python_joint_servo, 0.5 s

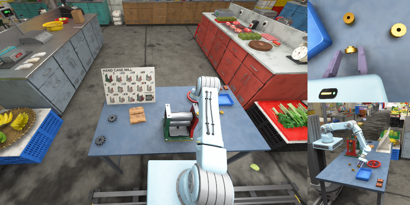R joints 11 72 -4 75 -75 69 -59, 593 -281 20, -29 -71 -64, -93 37 1, 42. Torso joints 595. Base. Head 0 49. Camera 18 184 779, 65 0 -76, 0 -100 0
arm.servo_j([0.199, 1.259, -0.073, 1.312, -1.309, 1.212, -1.027])
arm.gripper.move(0.042)
torso.move(0.595)
base.move(0.000, 0.000, 0.000)
head.move(-0.002, 0.860)

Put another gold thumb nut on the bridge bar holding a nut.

arm.servo_j([0.199, 1.259, -0.073, 1.310, -1.310, 1.211, -1.028])
arm.gripper.move(0.019)
